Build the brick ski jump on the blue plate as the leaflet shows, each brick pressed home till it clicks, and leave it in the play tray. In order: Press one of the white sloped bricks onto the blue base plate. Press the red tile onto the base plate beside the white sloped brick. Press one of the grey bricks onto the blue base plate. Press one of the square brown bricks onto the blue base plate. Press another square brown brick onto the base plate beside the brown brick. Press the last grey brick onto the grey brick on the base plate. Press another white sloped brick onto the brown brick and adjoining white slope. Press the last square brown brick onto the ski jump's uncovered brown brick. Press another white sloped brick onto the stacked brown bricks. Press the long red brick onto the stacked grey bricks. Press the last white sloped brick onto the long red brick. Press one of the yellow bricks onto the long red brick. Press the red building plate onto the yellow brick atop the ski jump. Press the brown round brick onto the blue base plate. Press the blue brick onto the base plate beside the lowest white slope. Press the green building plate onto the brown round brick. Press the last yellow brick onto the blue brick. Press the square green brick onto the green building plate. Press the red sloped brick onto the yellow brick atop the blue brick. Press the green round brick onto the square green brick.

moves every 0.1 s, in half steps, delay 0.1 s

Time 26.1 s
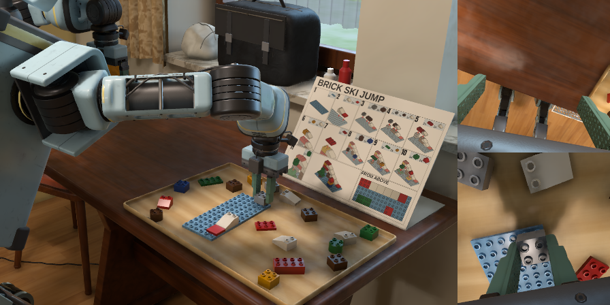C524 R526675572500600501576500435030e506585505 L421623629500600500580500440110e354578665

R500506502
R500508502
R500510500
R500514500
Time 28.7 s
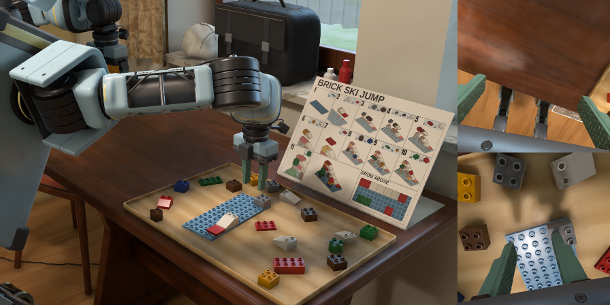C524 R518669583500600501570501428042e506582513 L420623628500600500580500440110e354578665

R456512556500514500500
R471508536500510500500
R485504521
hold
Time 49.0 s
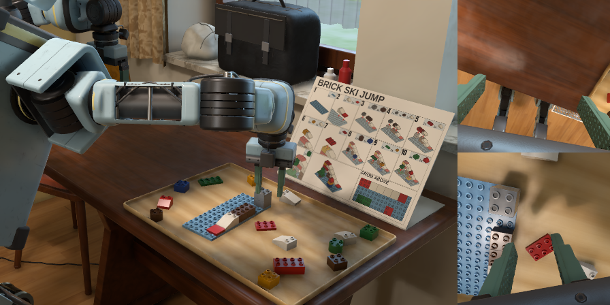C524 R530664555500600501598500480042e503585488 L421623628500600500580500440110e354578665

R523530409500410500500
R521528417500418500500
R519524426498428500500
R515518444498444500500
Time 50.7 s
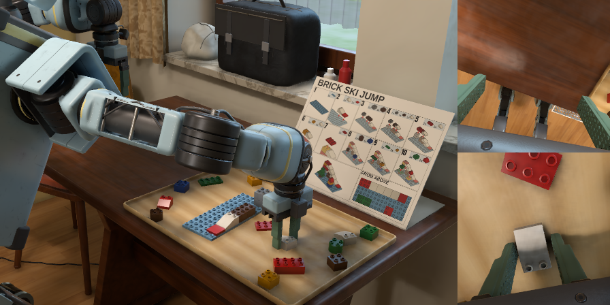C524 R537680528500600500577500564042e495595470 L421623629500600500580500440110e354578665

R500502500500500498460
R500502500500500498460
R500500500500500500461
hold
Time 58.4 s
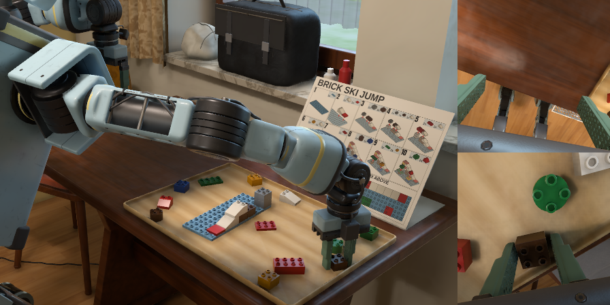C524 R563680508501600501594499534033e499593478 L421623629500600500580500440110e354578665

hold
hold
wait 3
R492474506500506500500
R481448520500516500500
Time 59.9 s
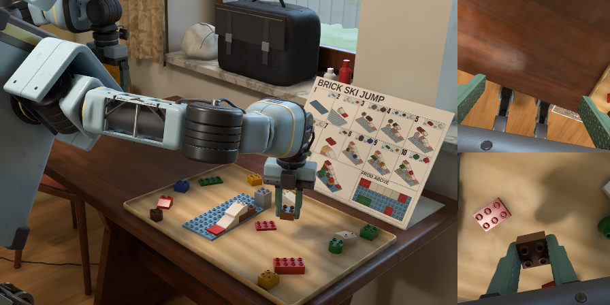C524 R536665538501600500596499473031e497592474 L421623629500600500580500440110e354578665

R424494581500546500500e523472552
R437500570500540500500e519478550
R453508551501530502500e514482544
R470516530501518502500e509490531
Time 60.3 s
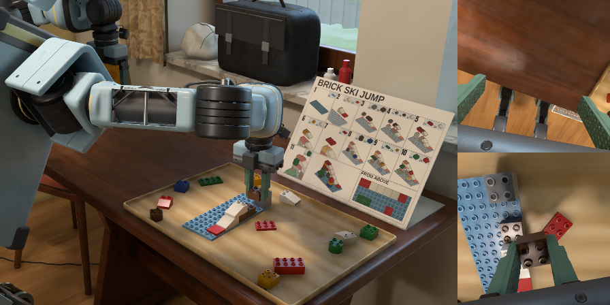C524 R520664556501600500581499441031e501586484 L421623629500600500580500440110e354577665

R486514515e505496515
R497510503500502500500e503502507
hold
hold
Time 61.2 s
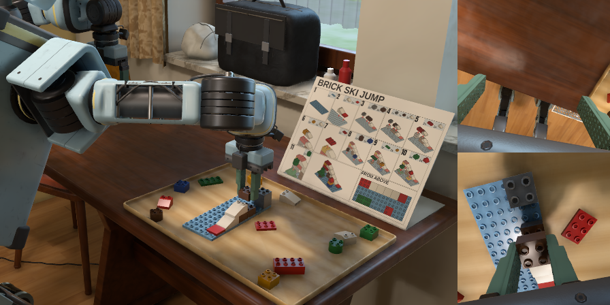C524 R516667560500600500576500435031e503585489 L420623629500600500580500440110e354578665

R500520500
R500528500
R498522500
R498512500
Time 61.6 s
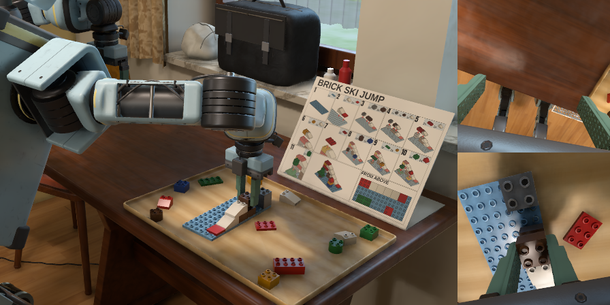C524 R516671560500600500576500435031e503585490 L421623629500600500580500440110e354578665

R499506498
R500508498
R500512500
R500516500
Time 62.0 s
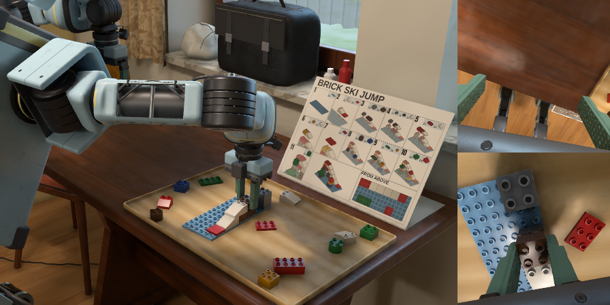C524 R516673560500600500576500435031e503586491 L420623629500600500580500440110e354577665

R500520500
R500520500
hold
hold
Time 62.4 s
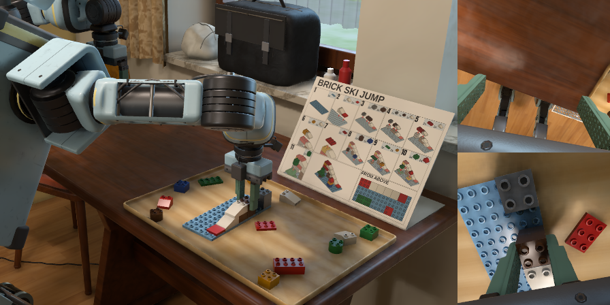C524 R516673560501600500576500435031e504585491 L420623628500600500580500440110e354577665

R500510500
R500502500
R500500500
hold
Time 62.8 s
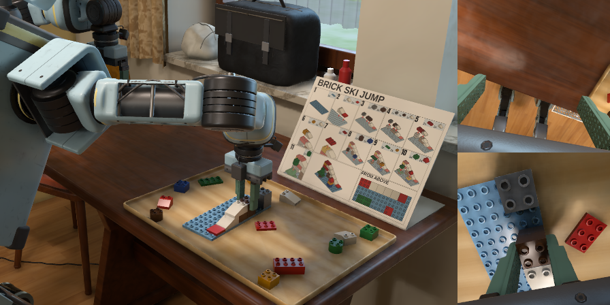C524 R516673560501600500576500435031e504586491 L421623629500600500580500440110e354578665

hold
R500500500500500500511
hold
hold
hold
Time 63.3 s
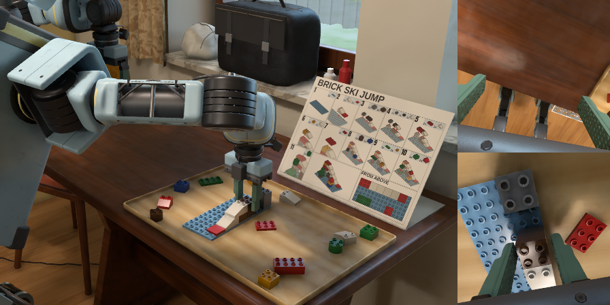C524 R516673560501600500576500435042e504586491 L421623629500600500580500440110e354577665

R500484500
R500458500
R520444492500490500500
R557446476500468500500
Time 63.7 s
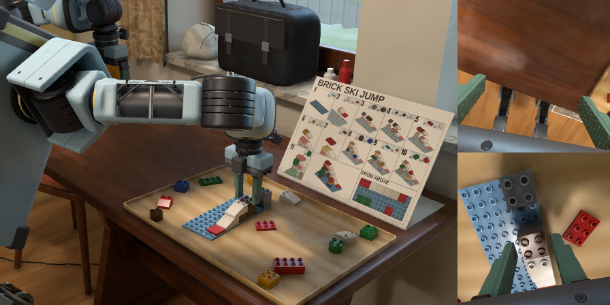C524 R516667560501600501577500436042e503585489 L421623629500600500580500440110e354577665

R587466461500452500500
R603492454500444502500
R608512451500440500500
R610518451500440500500e506510512
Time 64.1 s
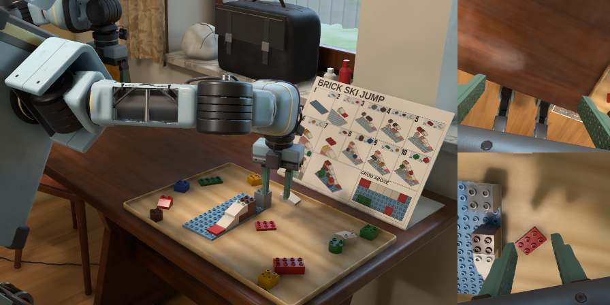C524 R536662551500600501594500467042e501585485 L421623629500600500580500440110e354578665

R608520451498440500500
R610520451499440498500
R603520456500444498500
R589520461500450498500
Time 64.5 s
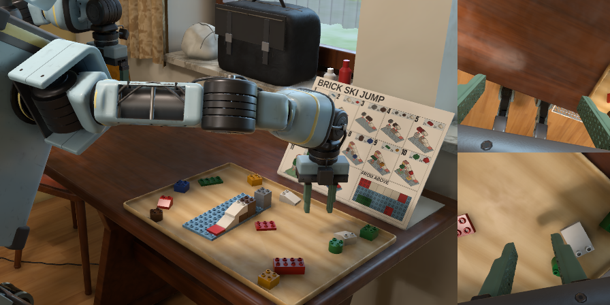C524 R559666540500600501599500511042e504586491 L421623629500600500580500440110e354578665

R566520472500462498500
R543524483500474498500
R520520492500486498500
R507510497
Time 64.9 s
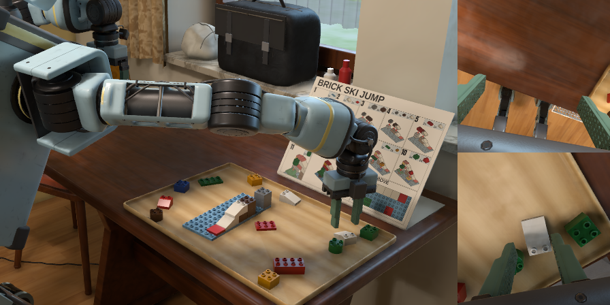C524 R572671535500600501593500535042e506591501 L421623629500600500580500440110e354578665

hold
R500500500
hold
R500510500
R502526500
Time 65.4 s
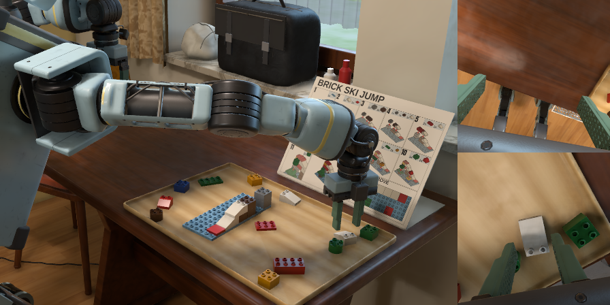C524 R572671535501600501593499536042e506591502 L421623629500600500580500440110e354578665

R502536500
R500534502
R500526502
R500514500
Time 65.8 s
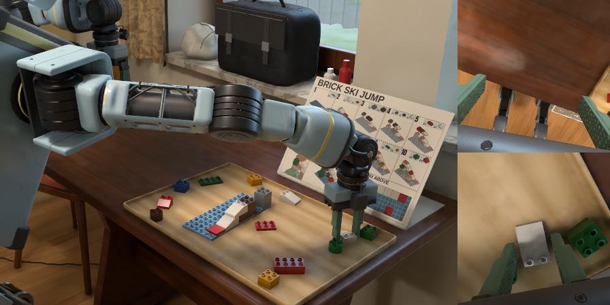C524 R572678535500600501593499536042e506595504 L421623629500600500580500440110e354578665

hold
R500500500
R500500500500500500460
R500500500498500500460
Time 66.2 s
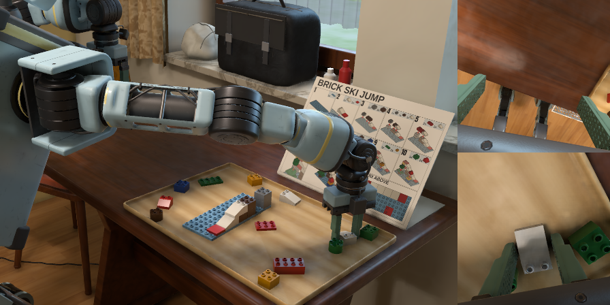C524 R572680535501600501593499536042e507596505 L421623629500600500580500440110e354578665

R500500500498500500463
R500500500500500500500
hold
hold
R477492509500478500500e498476481
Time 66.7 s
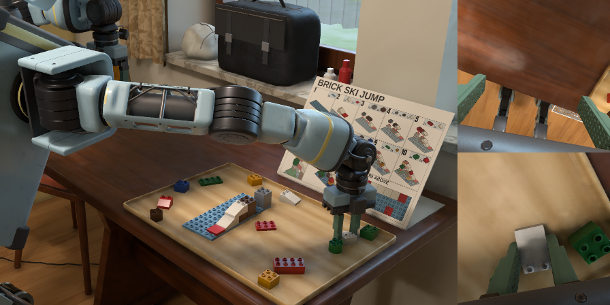C524 R572680535501600501593499536031e507596505 L421623629500600500580500440110e354578665

R452484520500452500500
R427474530500428500500
R412468535500410502500
R403466539500402502500
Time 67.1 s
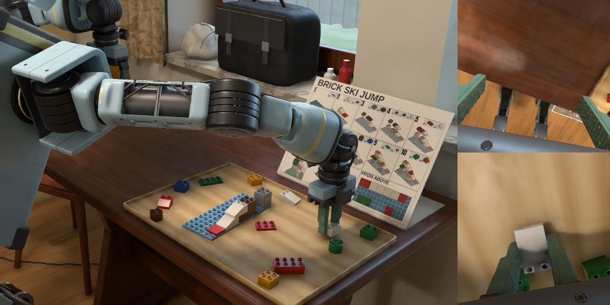C524 R561676540501600501571499571031e505590497 L420623629500600500580500440110e354578665

R402466541500402502500
R405466540500404502500
R403466539500402502500
R403470539500402502500
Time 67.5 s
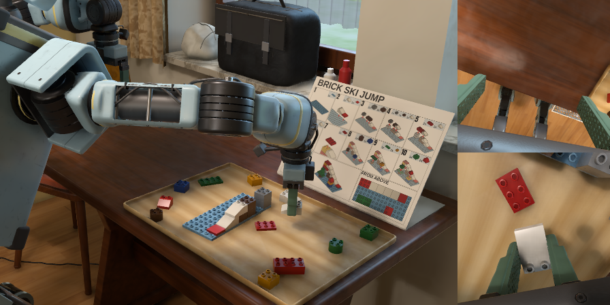C524 R540668549501600500504499600031e502586487 L421623629500600500580500440110e354578665

R405472538500404500500e496500489
R414480534500416500500e499502496
R427492530500428502500
R452510520500448502500
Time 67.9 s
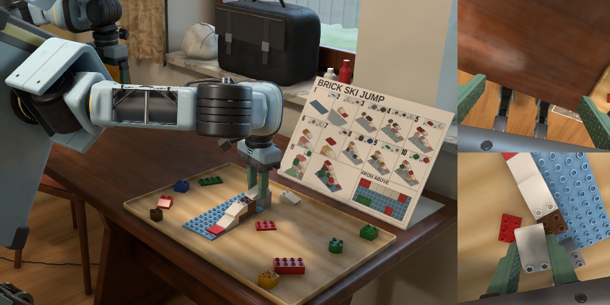C524 R520663557501600501440500580031e501586484 L420623629500600500580500440110e354578665

R475520511500468502500
R491518504502486500500
R498510501502496500500
hold
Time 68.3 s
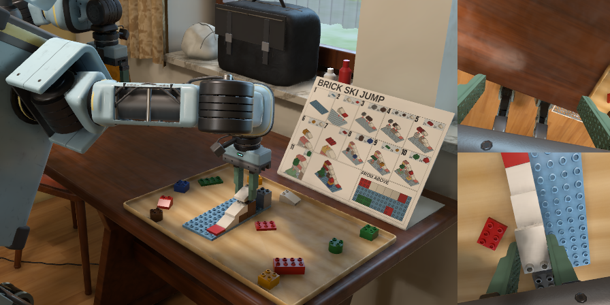C524 R515666559501600501424500565031e502585486 L421623629500600500580500440110e354578665

R500502500
hold
hold
R500502498
R500506498
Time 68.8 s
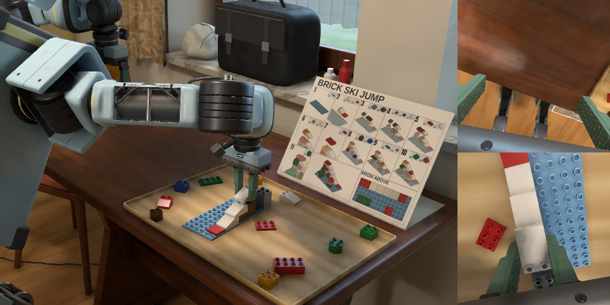C524 R515666559501600501424500565031e502585486 L421623629500600500580500440110e354578665

R500508500
R500510500
R500514500
R500520500
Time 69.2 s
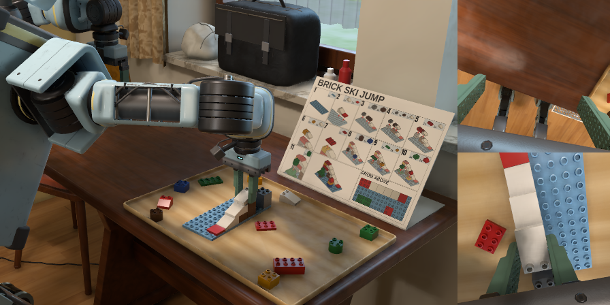C524 R515668559501600501424500565031e502586487 L420623629500600500580500440110e354578665

R500526500
R500526500
hold
hold
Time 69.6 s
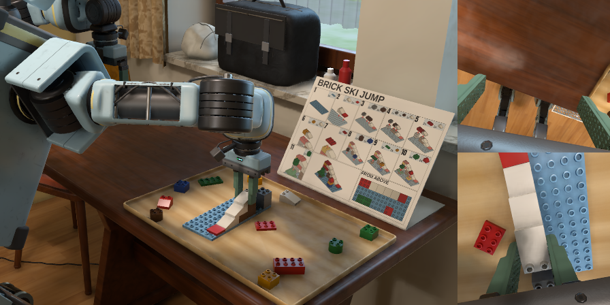C524 R515669559501600501424500565031e503585488 L420623628500600500580500440110e354578665

R500514500
R500504500
R500502500
hold
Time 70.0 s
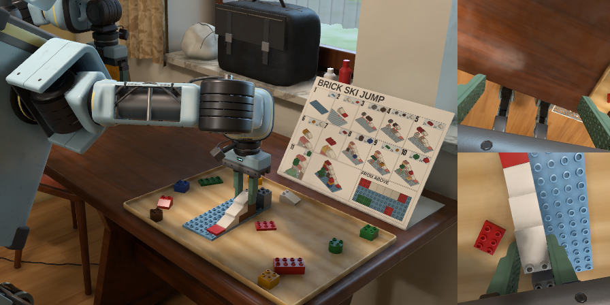C524 R515669559501600501424500565031e502585487 L420623629500600500580500440110e354578665

hold
hold
R500502500500500500511
hold
R500500500
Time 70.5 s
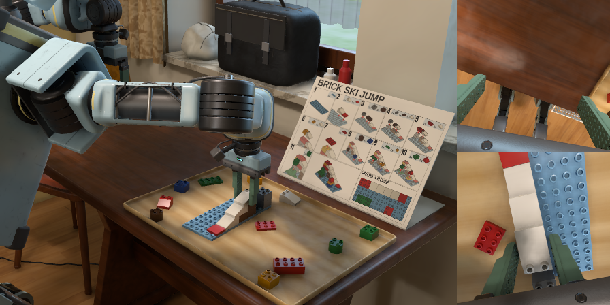C524 R515669559501600501424500565042e502585487 L420623629500600500580500440110e354578665

hold
R500494500
R500472500500502500500
R504446493500506500500
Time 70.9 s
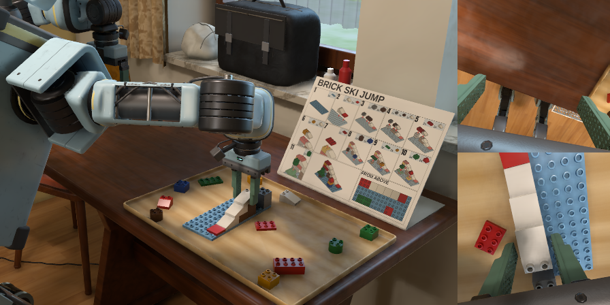C524 R515668559501600501424500565042e502585487 L421623629500600500580500440110e354578665

R516430467500520502500
R529436437500534502500
R543472411500540500500
R550514399500542500500
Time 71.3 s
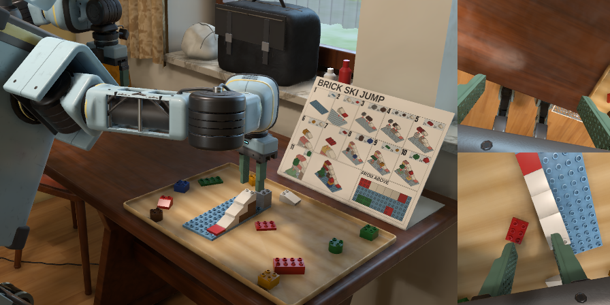C524 R519654549500600501437499578042e498588477 L420623629500600500580500440110e354578665

R551538395498544501500
R549546396498542500500e457554445
R549548396498542500500
R549546396498542500500
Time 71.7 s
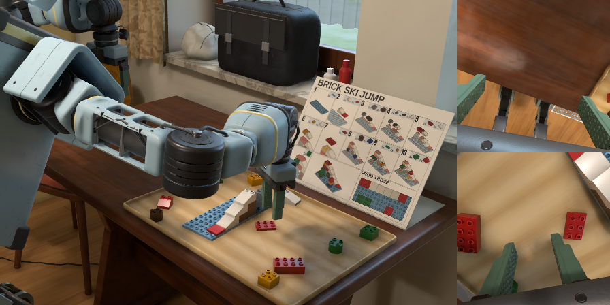C524 R530662526500600501465499594042e489601462 L421623629500600500580500440110e354578665

R546540408500538500500
R538536423500532500500
R528528443498524500500
R517518461499516498500
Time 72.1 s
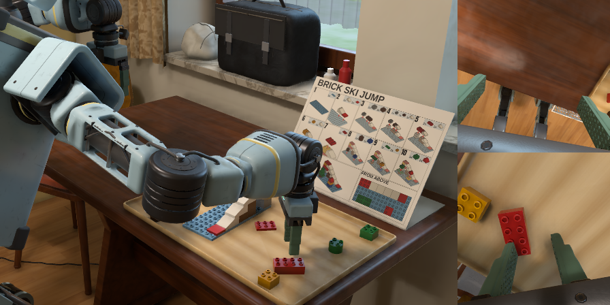C524 R539670507500600501492499600042e482608456 L421623629500600500580500440110e354578665

R509508479
hold
hold
hold
R500516498
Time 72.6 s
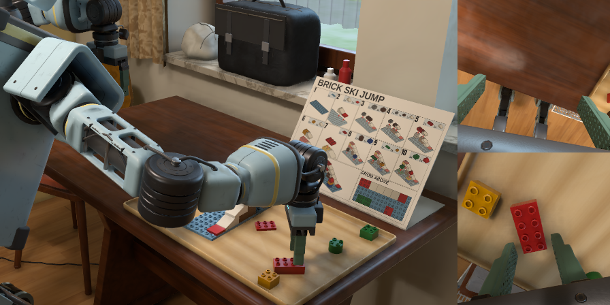C524 R541672504501600501496499600042e480610455 L420623629500600500580500440110e354578665

R500532498
R500534498
R500528500e505492503
R500518500
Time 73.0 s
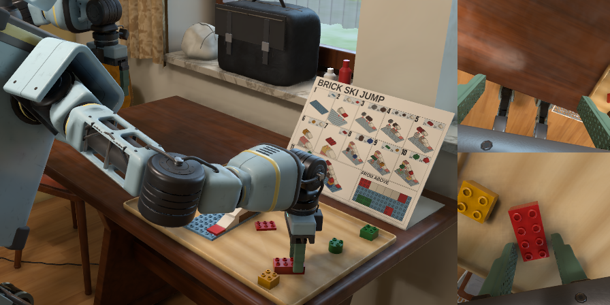C524 R541677503501600501496499600042e481610455 L421623629500600500580500440110e354578665

R500508500
hold
hold
R500500500500500500460
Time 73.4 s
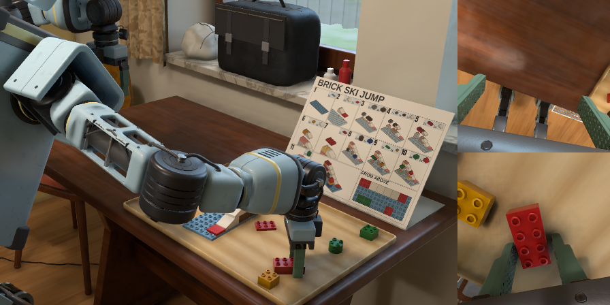C524 R541680503501600501496499600042e481609455 L421623629500600500580500440110e354578665

R500500500500500500460
R500500500500500500464
hold
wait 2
R495482521500492500500
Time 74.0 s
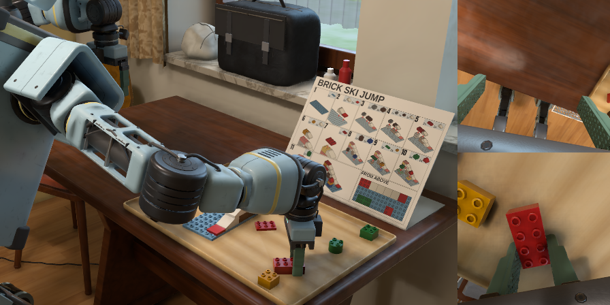C524 R541680503501600501496499600031e481609455 L421623629500600500580500440110e354578665

R491464547500484500500
R486456579500472500500
R478458604500464500500
R475462615500462502500
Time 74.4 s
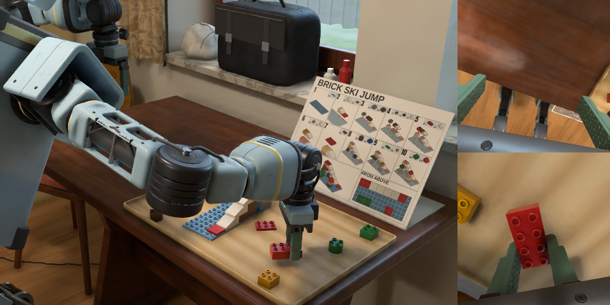C524 R539673513501600501484499599031e485606458 L420623629500600500580500440110e354578665

R475462615500462500500
R475462617500460500500
R475464617502460500500
R475466617502460500500e538440593
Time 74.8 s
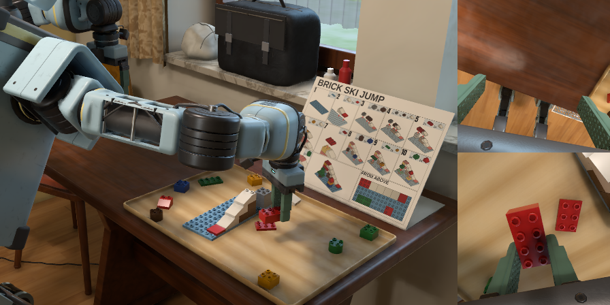C524 R534665539501600500456500590031e497591473 L421623629500600500580500440110e354578665

R477468618502460500500
R478478606500466500500
R482488588500472500500
R488506559502480500500
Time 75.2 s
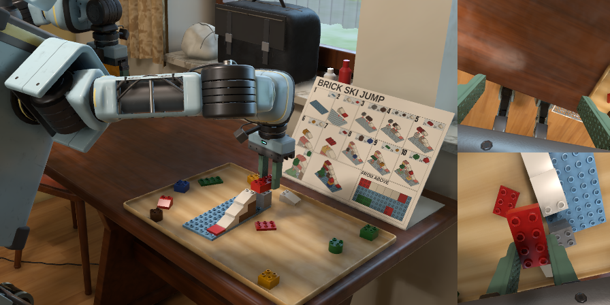C524 R528659564501600500432500573031e504579494 L421623629500600500580500440110e354578665

R495520530502488500500
R499520512502494500500
R500510502
R500502500
